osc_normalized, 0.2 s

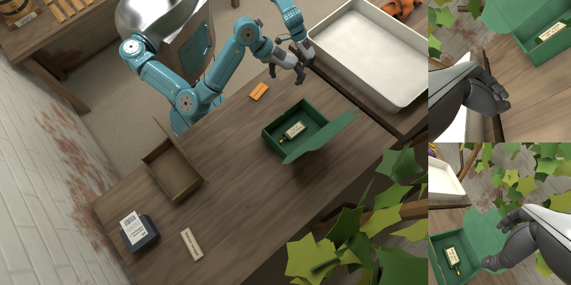R 588 -53 1186, 17 3 -99, 97 18 17, 67, tips 15 6 124, 21 88 126, 4 88 125. L 561 228 914, -2 0 -100, -99 13 2, 5, tips 15 -33 124, 21 -53 126, 4 -54 125. Base. Camera 745 -561 1927, -29 24 -93, 82 56 -11

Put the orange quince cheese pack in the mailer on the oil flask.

[0.000, 0.000, 0.000, 0.000, 0.000, 0.000, -0.41, 0.000, 0.000, 0.000, 0.000, 0.000, 0.000, 0.000, 0.000, 0.000, -0.013, -0.017, -0.005, 0.000, 0.000, 0.000, 1.00, 0.000, 0.007, 0.000, 0.000, -0.039, 0.001, 0.000, -0.025, 0.001, 0.000, 0.000, 0.000]
